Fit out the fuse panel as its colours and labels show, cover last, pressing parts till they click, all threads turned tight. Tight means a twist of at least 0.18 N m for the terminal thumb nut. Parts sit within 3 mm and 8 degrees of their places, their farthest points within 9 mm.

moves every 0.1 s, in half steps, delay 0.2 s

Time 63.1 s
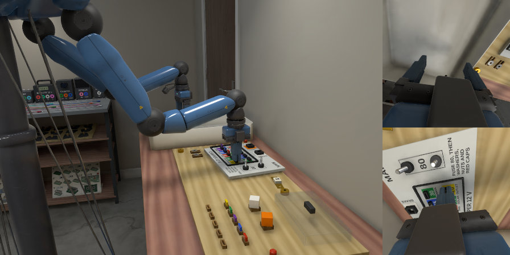C517 R540617525501600500403501474004e467569497 L488596613500600500536500407094e415553586

hold
R500496500
hold
hold
R500496500500500500515
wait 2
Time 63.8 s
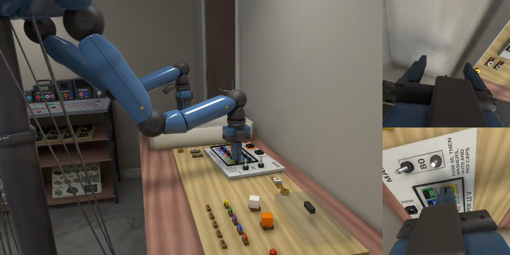C517 R540617525500600500403500474004e466569497 L489596614500600500536500407094e415553586

hold
hold
hold
R497498499
R499488498
R499474489501500497500
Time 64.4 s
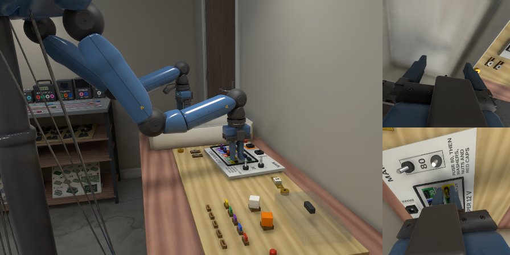C517 R540616525500600500403500474019e466569497 L489596614500600500536500407094e415553586

R498458474
R494460452501500497500
R493472428
R491486411500502500500
R491494400
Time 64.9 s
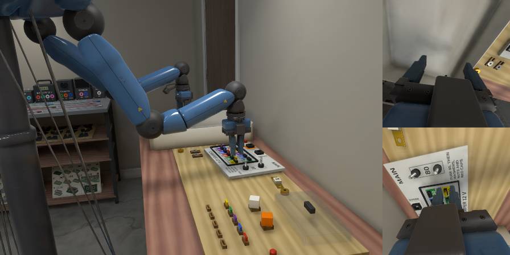C517 R540608517502600501403502474019e465570494 L489596614500600500536500407094e415553586

R490500394499502498500
R492500393497504499500
R491500395
R491500395498502501500
R491500395
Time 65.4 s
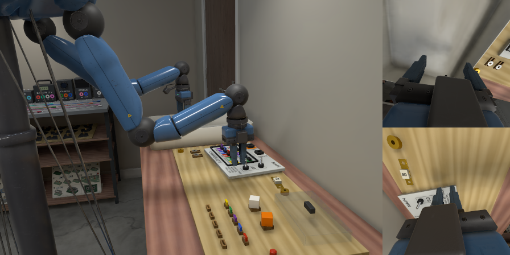C517 R538607492503600501403503477019e460573484 L489596614500600500536500407094e415553586

R492500394497502499500
R492502393497504499500
R490504394
R491508395498502501500
R491512395498502501500
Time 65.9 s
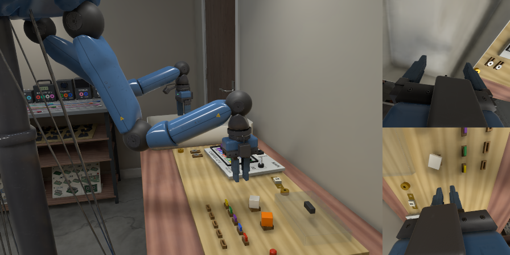C517 R535608460503600500402503479019e459574476 L489596614500600500536500407094e415553586

R491518395498502501500
R492522394498504501500
R491524395
R492522397500502500500
R492518408501502502500
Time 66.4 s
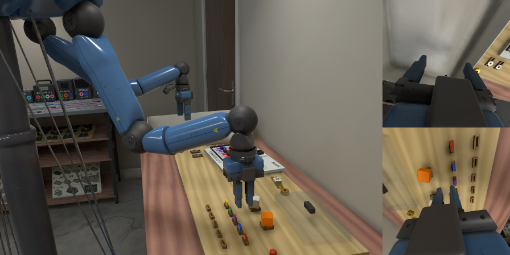C517 R533612430502600499402502481019e461572466 L489596614500600500536500407094e415553586

R492514421
R494510443499500503500
R497504468
R500500487
R500500496500500500500
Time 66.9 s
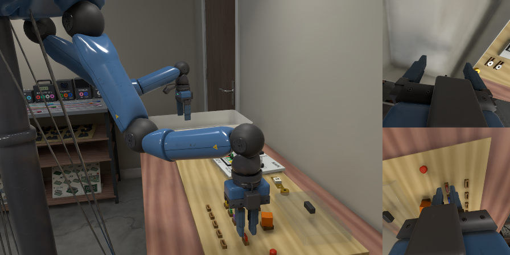C517 R531617409500600500402500482019e465567455 L489596613500600500536500407094e415553586

hold
hold
hold
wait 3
R499502503500502500500
R499504503
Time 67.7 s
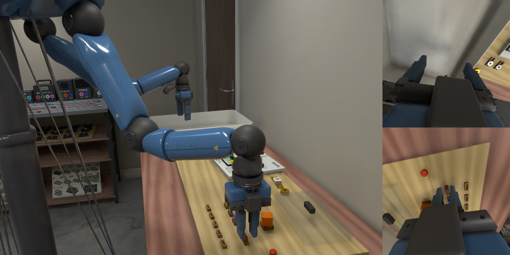C517 R531617408500600500402500482019e465566454 L489596614500600500536500407094e415553586

R499508503
R498512505500502500500
R499512503
R500512500
R500508500
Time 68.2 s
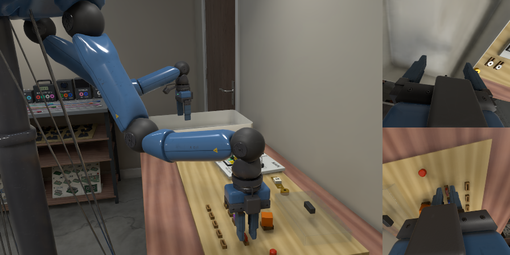C517 R531619409500600500401500484019e465567454 L489596614500600500536500407094e415553586

R498506501
hold
hold
hold
R500500500500500500481
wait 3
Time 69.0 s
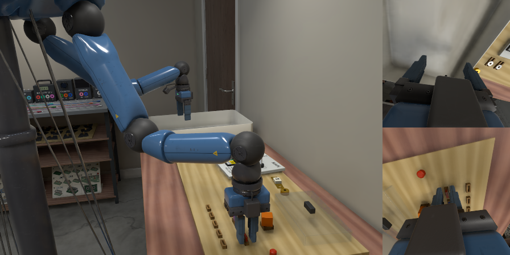C517 R531621409500600500401500484019e465567454 L489596614500600500536500407094e415553586

hold
hold
hold
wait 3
R500490500
R499480503
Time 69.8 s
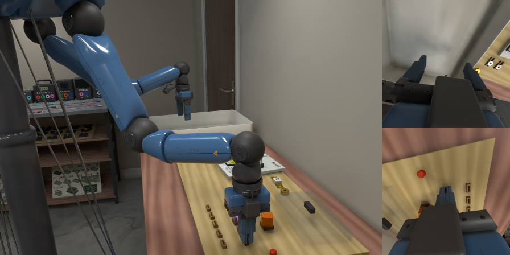C517 R531621409500600500401500484004e465567454 L489596614500600500536500407094e415553586

R501464511
R502452526
R505458555
R507474581
R508488598500498500500
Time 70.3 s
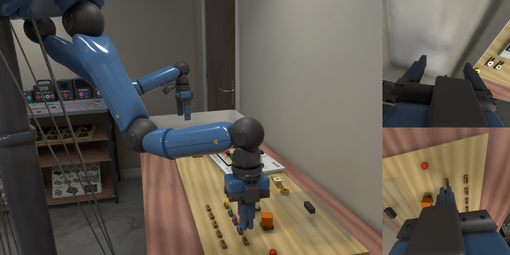C517 R531612413500600500401500484004e465567456 L489596613500600500536500407094e415553586

R508496606
R508500607501498502500
R509500605
R509500605502498499500
R508500606502498499500
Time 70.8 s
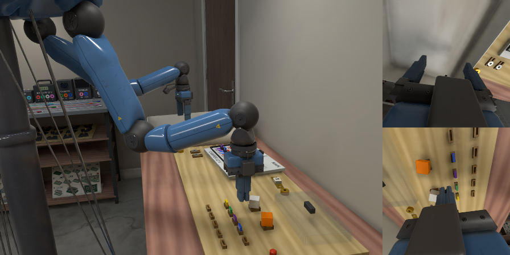C517 R533610438500600499401500483004e461572467 L489596614500600500536500407094e415553586

R508500607
R510500606500498500500
R510500606500496500500
R509500605
R508498606503498501500
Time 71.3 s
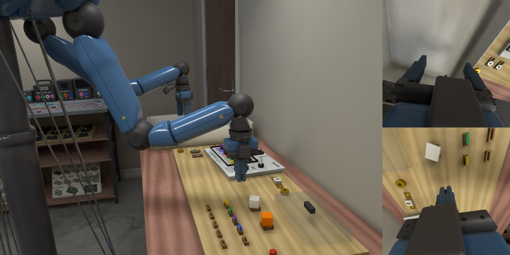C517 R536610468500600499402500481004e459573477 L489596614500600500536500407094e415553586

R508498606503498501500
R510500606502496499500
R510500606
R509498605
R509498605500498500500
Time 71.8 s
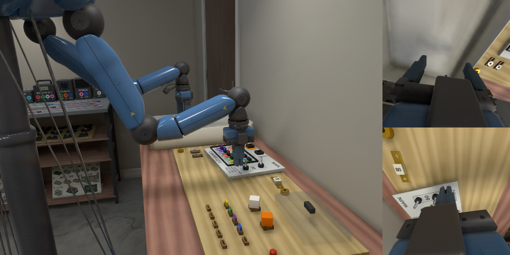C517 R538610497500600500402499478004e462572487 L489596614500600500536500407094e415553586

R510498606
R508500607502498499500
R508500606
R509498605502498499500
R509498605502496499500
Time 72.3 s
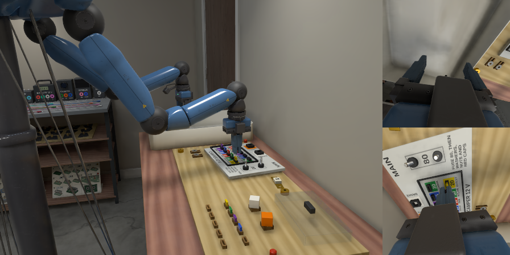C517 R541610530500600499403499477004e468568498 L489596614500600500536500407094e415553586

R509500605
R509506600
R507512590
R505516564
R503516537
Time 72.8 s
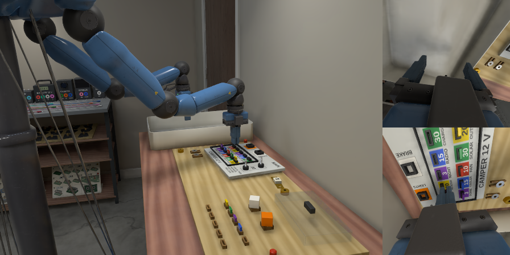C517 R544611558500600500403500475004e476558513 L489596614500600500536500407094e415553586

R500510513
R501502502
hold
hold
hold
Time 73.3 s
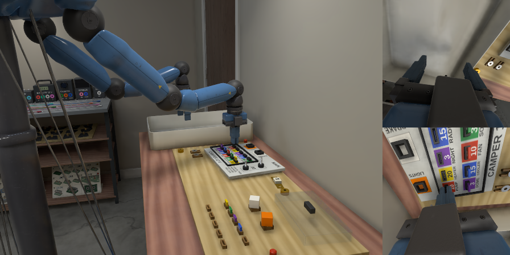C517 R544614566500600500403500475004e479553519 L489596614500600500536500407094e415553586

hold
hold
hold
R497502499500498500500
R497504499
R498506501
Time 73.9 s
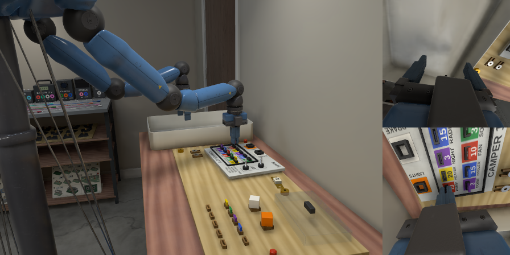C517 R544614565500600500403500475004e479553519 L489596614500600500536500407094e415553586

R500508500
R500510500
R500514500
R500518500
R499522498
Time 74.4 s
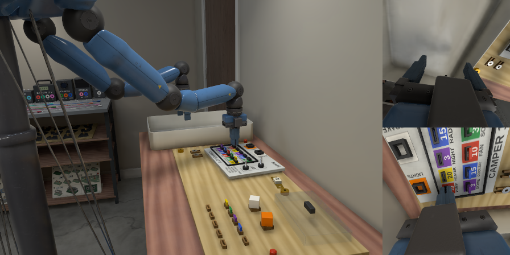C517 R544616565500600500403500474004e479553519 L488596614500600500536500407094e415553586

R499528498
R499532498
R499532498
R499528498
hold
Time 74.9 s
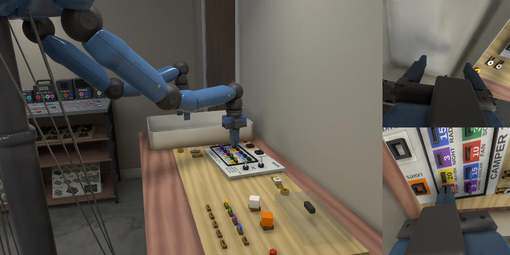C517 R544617565501600501403501474004e479552519 L488596613500600500536500407094e415553586

hold
R499518498
R499508498
R499502498
R498498501
R498496501
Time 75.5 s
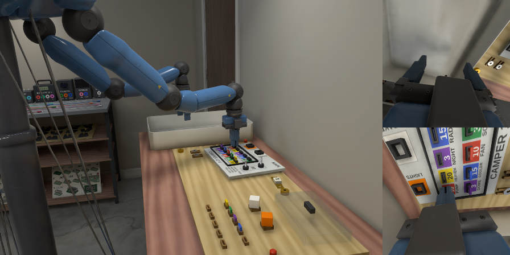C517 R544617565500600500403500474004e479553519 L488596614500600500536500407094e415553586

hold
hold
R500496500500500500515
hold
hold
hold
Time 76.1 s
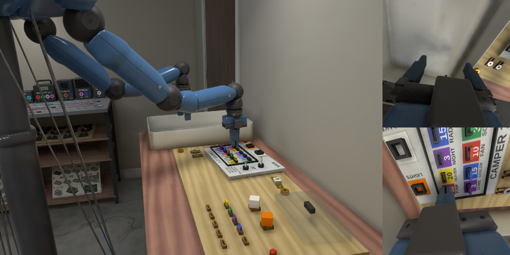C517 R544617565500600500403500474004e479553519 L489596614500600500536500407094e416553586

hold
hold
R499500498
R499492498
R497482495
R495474480
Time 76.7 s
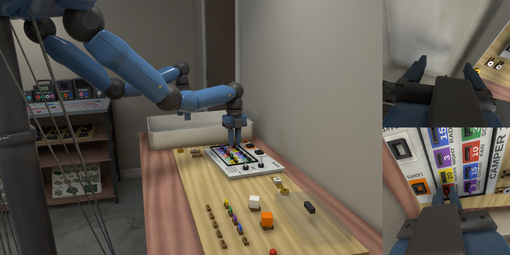C517 R544616565500600500403500474019e479553519 L489596614500600500536500407094e415553586

R493472463
R490480440
R486492418498502501500
R482500404
R481500398500502500500
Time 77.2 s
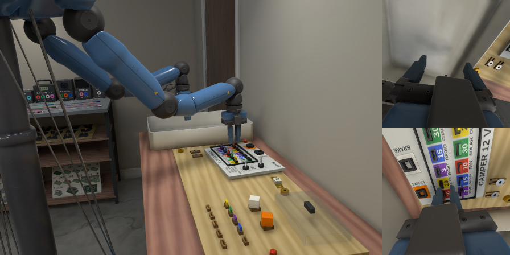C517 R542611555500600500403500474019e475558514 L489596614500600500536500407094e415553586

R482500395500504500500
R482500395
R480502396498502501500
R480502396498502501500
R482500395498504501500
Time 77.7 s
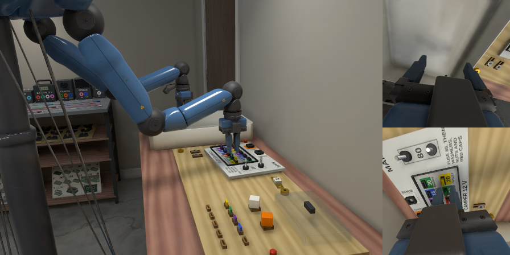C517 R537610527500600500403501476019e466569498 L489596614500600500536500407094e415553586

R482500395
R482502395500502500500
R482504395500502500500
R482508395498502501500
R482510395498504501500
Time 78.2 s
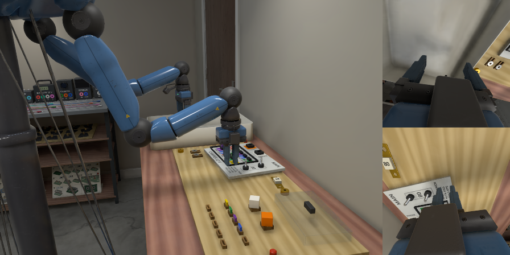C517 R532611501500600500402500479019e457574487 L489596614500600500536500407094e415553586

R480512396
R482514395
R483516397498502501500
R483514402
R484510414500502500500
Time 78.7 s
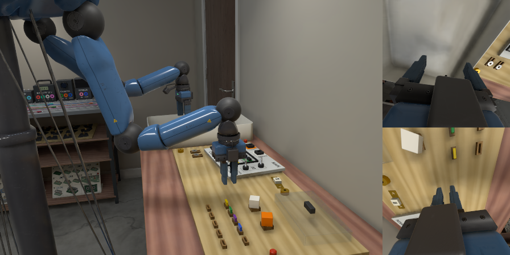C517 R527614469500600500402500481019e451576479 L489596614500600500536500407094e415553586

R488506430
R493504454
R496502478
R498500492
hold
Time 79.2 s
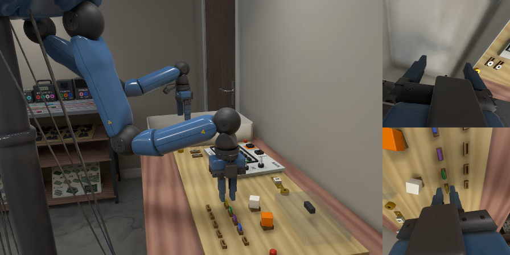C517 R523617450500600501402500482019e450576474 L489596613500600500536500407094e415553586

hold
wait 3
R500502500
R499504503500502500500
R500508504
R500512504
